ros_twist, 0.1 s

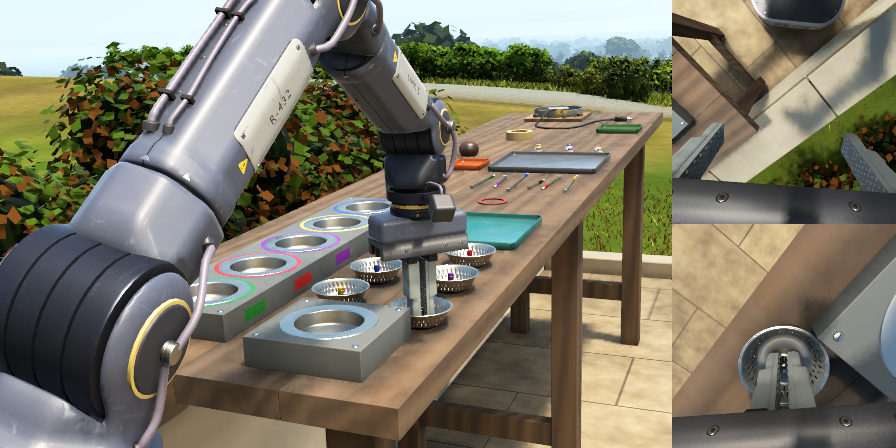R 402 -599 841, 0 0 -100, 0 100 0, 6. L 444 -41 1106, 0 0 -100, 0 100 0, 110. Camera -523 -188 1191, 92 -31 -23, -33 -94 -6

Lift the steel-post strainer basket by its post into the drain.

right_twist: {linear: {x: 0.002, y: -0.001, z: 0.053}, angular: {x: 0.00, y: 0.00, z: 0.00}}
right_gripper: {position: 0.000}
left_twist: {linear: {x: 0.000, y: 0.000, z: 0.000}, angular: {x: 0.00, y: 0.00, z: 0.00}}
left_gripper: {position: 0.110}
